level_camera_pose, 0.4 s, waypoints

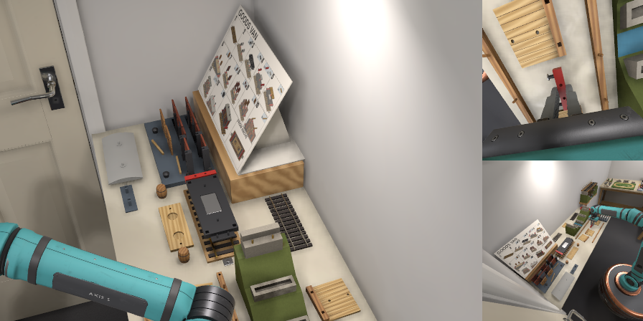R -96 1199 690, 0 100 0, 98 0 22, 14. Base. Camera 1243, -3 66 75, 100 4 0
R476800423500600500598500522014 B500500500

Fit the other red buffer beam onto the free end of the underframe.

R468783437500600500587500549009
